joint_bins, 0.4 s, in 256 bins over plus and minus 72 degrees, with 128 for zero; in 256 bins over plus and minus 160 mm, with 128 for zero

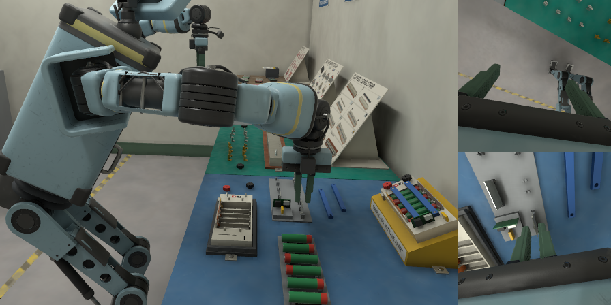R joints 128 53 -110 94 94 -77 -38, 542 -336 853, 0 -1 -100, 97 -23 0, 14. L joints 34 107 16 115 114 -101 29, 365 446 1071, 0 0 -100, 0 -100 0, 110. Torso joints 374. Base. Camera 220 -1155 1257, 16 93 -32, 99 -16 2

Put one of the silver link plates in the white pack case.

125 127 128 127 126 131 128 32 128 128 128 128 128 128 128 255 128 128 128 128
